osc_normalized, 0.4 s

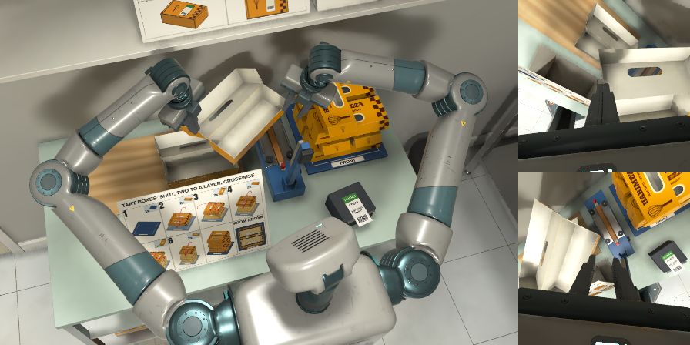R 591 -138 429, 23 12 -97, -60 -77 -24, 34. L 609 135 412, 11 -15 -98, 67 -72 18, 0. Base. Camera -165 203 1578, 45 -15 -88, -26 -97 3

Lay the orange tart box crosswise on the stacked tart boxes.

[-0.114, 0.394, 0.008, 0.001, 0.143, -0.263, 0.47, -0.007, 0.000, 0.011, 0.000, 0.000, 0.000, 1.00, 0.000, 0.000, 0.000]
